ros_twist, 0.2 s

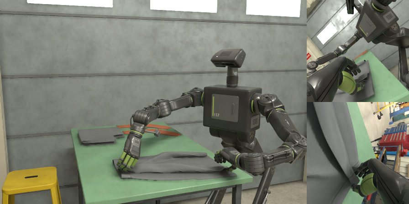R 725 -137 857, 27 -52 -81, 53 78 -32, 28, tips 15 25 125, 21 68 126, 4 68 126, -12 68 122, -28 70 109. L 427 191 858, -31 -56 -77, 38 67 -64, 28, tips 15 -25 124, 21 -68 125, 4 -68 125, -13 -68 121, -27 -70 109. Base. Camera 1532 765 1329, -73 -66 -16, -67 74 0

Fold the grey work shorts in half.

right_twist: {linear: {x: 0.006, y: 0.015, z: 0.003}, angular: {x: 0.01, y: -0.09, z: 0.01}}
right_gripper: {position: 0.036}
right_thumb: {thumb_x: -0.001, thumb_y: -0.017, thumb_z: 0.000}
right_index: {index_x: 0.000, index_y: 0.017, index_z: 0.000}
right_middle: {middle_x: 0.000, middle_y: 0.015, middle_z: 0.001}
right_ring: {ring_x: 0.000, ring_y: 0.017, ring_z: 0.000}
right_little: {little_x: 0.000, little_y: 0.020, little_z: 0.000}
left_twist: {linear: {x: 0.010, y: 0.016, z: 0.009}, angular: {x: 0.00, y: 0.00, z: 0.00}}
left_gripper: {position: 0.036}
left_thumb: {thumb_x: -0.001, thumb_y: 0.016, thumb_z: 0.000}
left_index: {index_x: 0.000, index_y: -0.018, index_z: 0.000}
left_middle: {middle_x: 0.000, middle_y: -0.017, middle_z: 0.000}
left_ring: {ring_x: 0.000, ring_y: -0.018, ring_z: 0.000}
left_little: {little_x: -0.001, little_y: -0.016, little_z: 0.000}
cmd_vel: {linear: {x: 0.000, y: 0.000}, angular: {z: 0.00}}
